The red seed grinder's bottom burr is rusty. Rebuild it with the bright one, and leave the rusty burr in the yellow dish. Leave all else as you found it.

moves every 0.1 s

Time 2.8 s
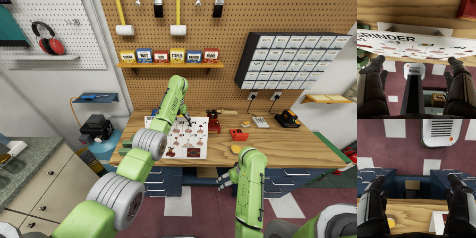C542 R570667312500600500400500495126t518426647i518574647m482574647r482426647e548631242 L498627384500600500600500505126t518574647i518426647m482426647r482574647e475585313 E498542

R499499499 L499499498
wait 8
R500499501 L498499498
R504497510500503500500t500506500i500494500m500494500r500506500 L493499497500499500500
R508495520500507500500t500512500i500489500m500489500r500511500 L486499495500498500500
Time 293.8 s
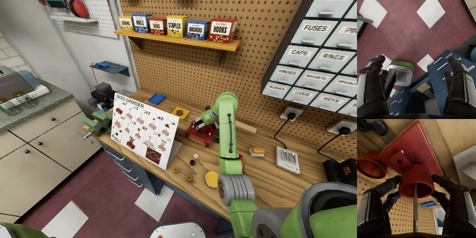C545 R534628371480589540411500455061t519462646i518538646m482537646r482462646e548614282 L331635248500600500474500597126t518574647i518426647m482426647r482574647e404595240 E494544

R502503500
R502505500
R502504499
hold
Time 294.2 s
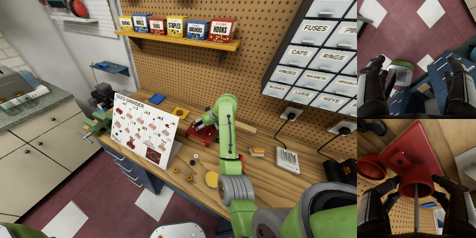C545 R535630372480589540411500455061t519462646i518538646m482537646r482462646e548615282 L331635248500600500474500597126t518574647i518426647m482426647r482574647e404595240 E494544

hold
hold
R501504499
R501509499
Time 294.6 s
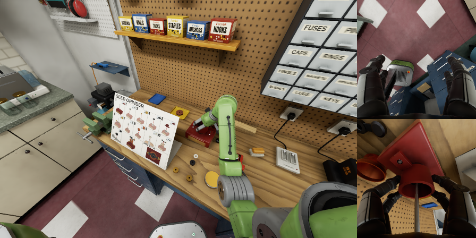C545 R535631372480589540410500455061t519462646i518538646m482537646r482462646e548616281 L331635248500600500474500597126t518574647i518426647m482426647r482574647e404595240 E494544

R501511499
R501509499
R501506498
hold
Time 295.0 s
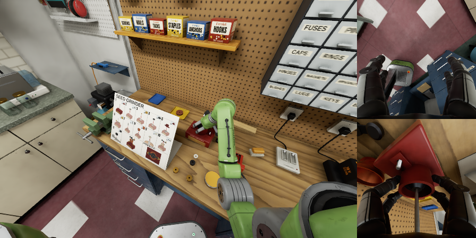C545 R535636372480589540410500455061t519462646i518538646m482537646r482462646e548618280 L331635248500600500474500597126t518574647i518426647m482426647r482574647e404595240 E494544

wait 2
R501499499t500508499i500487498m500486498r500514498
Rt500499500i500499500m500499500r500501500
R501499499i500501500m500501500r500499500
Rt500499500i500501500m500501500r500499500
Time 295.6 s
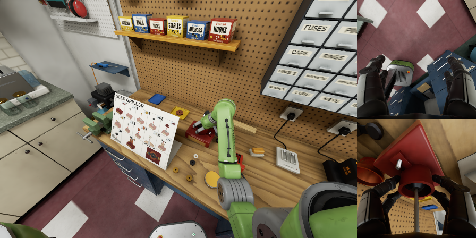C545 R535636372480589540411500455066t519459647i518541646m482540647r482460647e548618280 L331635248500600500474500597126t518574647i518426647m482426647r482574647e404595240 E494544

Rt500499500i500502500m500502500r500499500
Rt500498500i500502500m500502500r500498500
Rt500492500i500508500m500509500r500491500
Rt500490500i500510500m500511500r500489500
Rr500492500
Rt500497500m500504500
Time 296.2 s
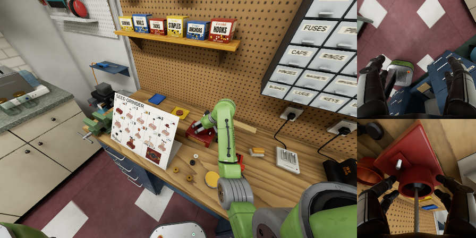C545 R535636372480589540411500455084t519449647i518550647m482550647r482450647e548618280 L331635248500600500474500597126t518574647i518426647m482426647r482574647e404595240 E494544

hold
hold
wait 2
R503491495
R505483492
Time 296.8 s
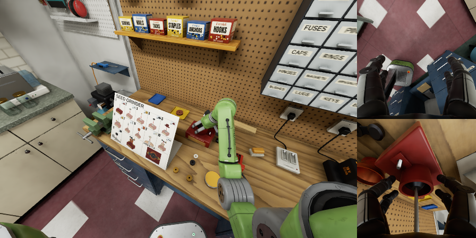C545 R535633371480589540411500455086t519449647i518551647m482551647r482449647e548618280 L331635248500600500474500597126t518574647i518426647m482426647r482574647e404595240 E494544

R506478490
R505479490
R504486493
R503494497
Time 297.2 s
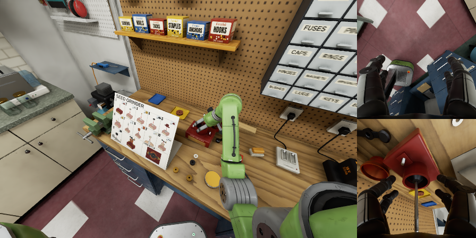C545 R537627368480589540410500455086t519449647i518551646m482551647r482449647e549614279 L331635248500600500474500597126t518574647i518426647m482426647r482574647e404595241 E494544

hold
hold
hold
Rt500497501i500504501m500504501r500496501
Rt500489501i500511501m500511501r500489501
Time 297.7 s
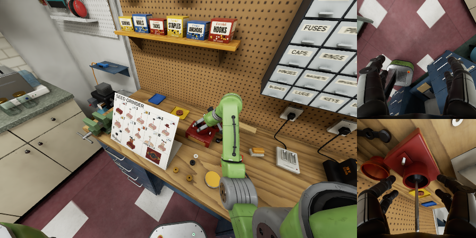C545 R537627368480589540411500455086t519449647i518551647m482551647r482449647e549614279 L331635248500600500474500597126t518574647i518426647m482426647r482574647e404595240 E494544

Rt500485502i500518501m500518501r500482501
Rt500482499i500518499m500518499r500482499
Rr500488499
Rm500505499
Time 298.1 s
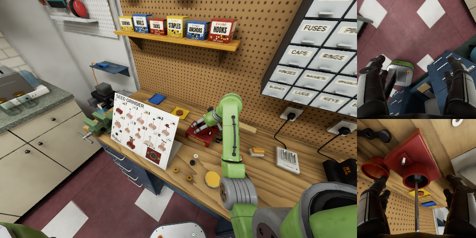C545 R537627368480589540411500455126t519428647i518572647m482572647r482428647e549614279 L331635248500600500474500597126t518574647i518426647m482426647r482574647e404595240 E494544

hold
hold
hold
R501496499 L501496499
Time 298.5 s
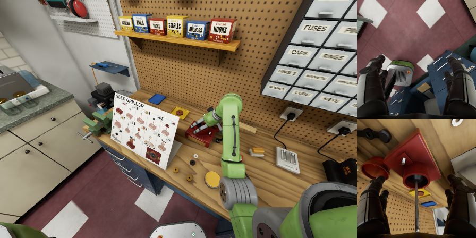C545 R537627368480589540411500455126t519426646i518573647m482574647r482426647e549614279 L331635248500600500474500597126t518574647i518426647m482426647r482574647e404595240 E494544

R501491499e500494502 L501490499e501489500
R501484499e500488503 L501483499e501482500
R501478499e500481502 L501477499e499479500
R501476499e500478502 L501476499e499479500
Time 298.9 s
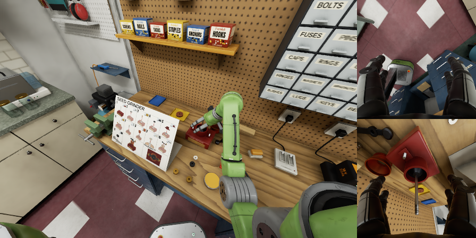C545 R537625368480589540411500455126t519426647i518573647m482574647r482426647e549615280 L331633248500600500474500597126t518574647i518426647m482426647r482574647e404594240 E494544

R501477499e500478501 L501477499e499479500
R501480499e500480500 L502479499e500480500
R501479499e500480500 L501479499e500480500
R501480499e500480500 L501480499e500480500
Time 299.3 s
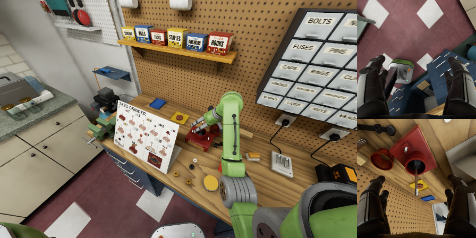C545 R537625368480589540411500455126t519426646i518573647m482574647r482426647e549613280 L331633248500600500474500597126t518574647i518426647m482426647r482574647e404593240 E494544

R501479499e500480500 L501479499e500480500
R501481499e500481500 L502480499e500481500
R502479499e500480501 L501479499e500480500
R502479499e500480501 L501479499e499480500
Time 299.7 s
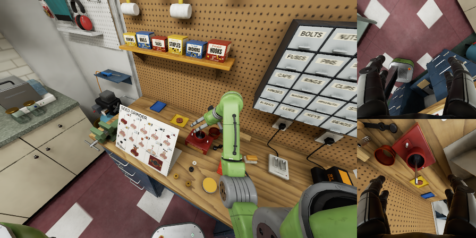C545 R537625368480589540411500455126t519426647i518573647m482574647r482426647e549615280 L331633248500600500474500597126t518574647i518426647m482426647r482574647e404594240 E494544

R501480499e500480500 L501479500e499481500
R501481499e500481500 L501481499e500482500
R501482499e500482500 L501481499e500481500
R501481499e500482500 L502481499e500481500
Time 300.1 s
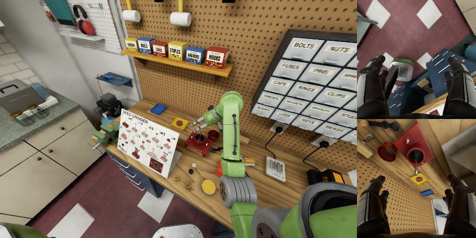C545 R537625368480589540411500455126t519426647i518573647m482574647r482426647e549614280 L331633248500600500474500597126t518574647i518426647m482426647r482574647e404594240 E494544

R501481499e500482500 L502480499e500482500
R502481499e500482500 L501481499e500482500
R502485499e500484499 L501484499e500484500
R501491499e499488498 L501490499e501489500
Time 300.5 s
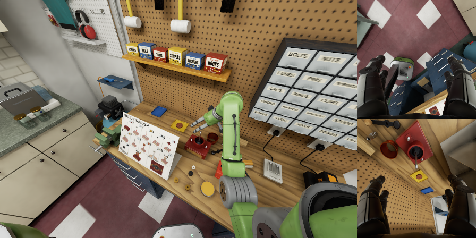C545 R537625368480589540410500455126t519426647i518573646m482574647r482426647e549614280 L331633248500600500474500597126t518574647i518426647m482426647r482574647e404594240 E494544

Le500496500
R501499499e499499500 Le500499500
hold
hold
hold
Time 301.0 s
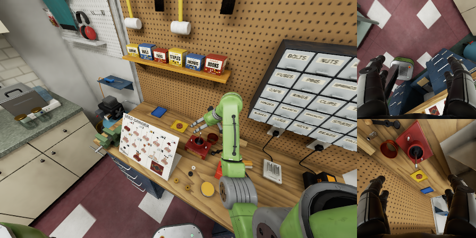C545 R537626368480589540411500455126t519426647i518573646m482574647r482426647e549614280 L331634248500600500474500597126t518574647i518426647m482426647r482574647e404593240 E494544

R501494493t500506500i500495500m500495500r500505500
R499492486499499500500t500511500i500489500m500489500r500511500
R493498476498498499500t500512500i500488500m500488500r500511500
R486508469497497498500t500509500i500489500m500489500r500510500
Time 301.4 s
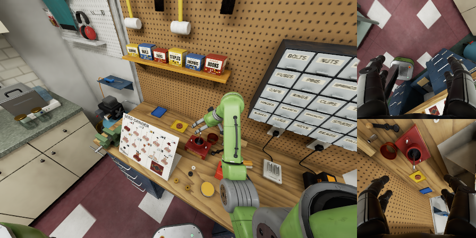C545 R536624364480590539411500455114t519435647i518565647m482566647r482434647e548613276 L331634248500600500474500597126t518574647i518426647m482426647r482574647e404593240 E494544

R480519464495495498500t500506500i500489500m500489500r500510500
R476527462494494497500t500505500i500489500m500489500r500510500
R475533462493493496500t500505500i500489500m500489500r500510500
R474535463492492496500t500506500i500488497m500489498r500510500
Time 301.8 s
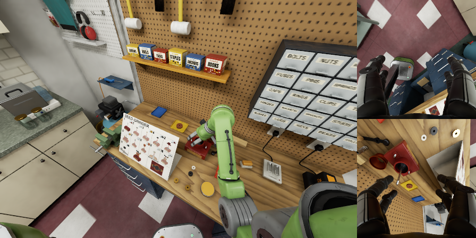C545 R526634348482593531415501448089t519445647i518550647m482550647r482448647e546618264 L331634248500600500474500597126t518574647i518426647m482426647r482574647e404593241 E494544

R475537464491491495500t500507499i500488492m500489493r500510496
R475538465491491495500t500508500i500487487m500488488r500510493
R475539467491491495500t500509497i500489487m500488486r500512486
R475539468492491495500t500509494i500490491m500489490r500512487
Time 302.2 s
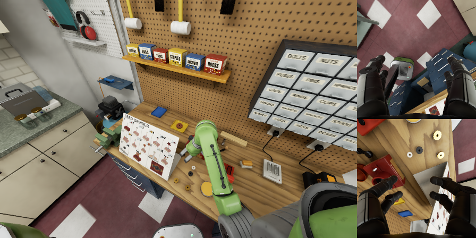C545 R515650333486597518422500437062t519455646i518533634m482534635r482463640e546622256 L331634248500600500474500597126t518574647i518426647m482426647r482574647e404593241 E494544

R476540469492491494500t500509491i500495496m500491495r500511491
R477541470493492494500t500510488i500497499m500497499r500505496
R479544472493492494500t500511490i500497500m500497500r500503499
R481546474494493495500t500509494r500503500
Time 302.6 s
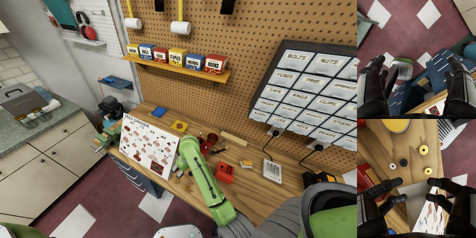C545 R505668320495600506430501428043t519469633i518527630m482527631r482472631e546626252 L331634248500600500474500597126t518574647i518426647m482426647r482574647e404593241 E494544

R484547478495494496500t500506498i500499500m500499500r500501500
R487546482496495497500t500497502i500495498m500494498r500506498
R493537489t500502500i500499500m500499500r500501500
R498525495500498500500
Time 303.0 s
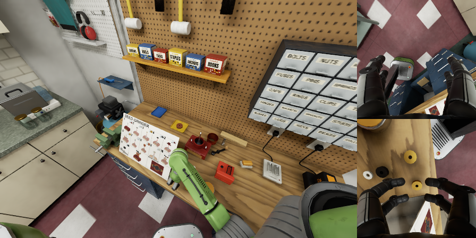C545 R500687313500600500435500424036t519471632i518524630m482523630r482476630e546631251 L331634248500600500474500597126t518574647i518426647m482426647r482574647e405593241 E494544

R500513499500499500500m500502501
R501505499
R501501499
hold
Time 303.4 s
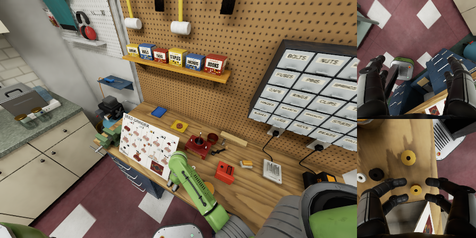C545 R500690313500600500436500423033t519475631i518524630m482524631r482475631e546632251 L331634248500600500474500597126t518574647i518426647m482426647r482574647e404593241 E494544

hold
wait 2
R501506500500501500500
R501512500
R501513500500501501500
